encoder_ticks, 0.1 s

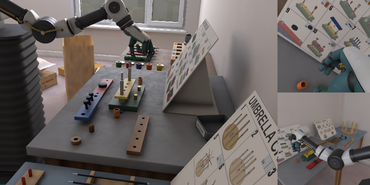R joints 55 -3 63 -9 -78 11, 698 -217 918, -1 0 -100, 99 -17 -1, 35, tips 15 22 124, 23 72 125, 6 72 125, -10 40 66, -21 39 60. Torso joints 307. Base. Camera 675 -1300 1232, 2 92 -40, 100 -1 3
2675,2008,2760,1941,1159,2170,35,15,22,124,23,72,125,6,72,125,-10,40,66,-21,39,60,307,0,0,2048

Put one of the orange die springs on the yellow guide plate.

2649,2001,2725,1932,1223,2180,36,15,21,125,24,73,125,6,73,125,-10,40,66,-21,39,59,307,0,0,2048
